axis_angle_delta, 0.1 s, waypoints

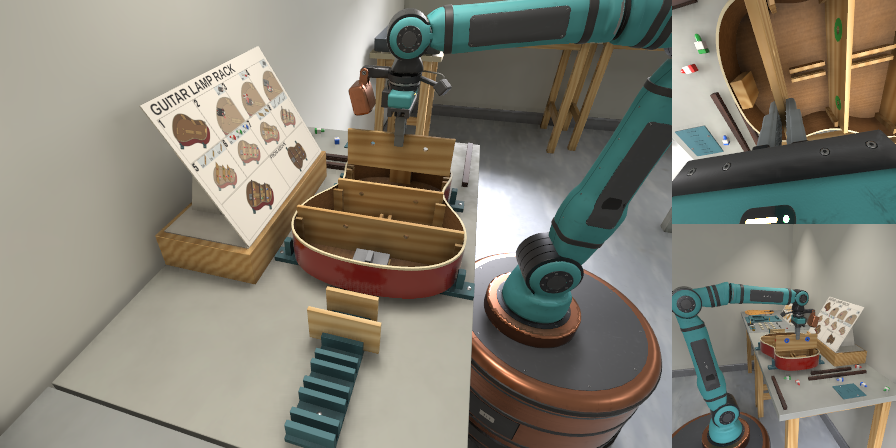R 487 -54 162, 0 0 -100, 31 95 0, 7. Camera 635 788 549, 0 -80 -60, -100 1 -2

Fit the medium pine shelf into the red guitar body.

position: 0.0 0.1 -0.8; rotation: 0.65 0.66 0.39 0.2; gripper: 0.0
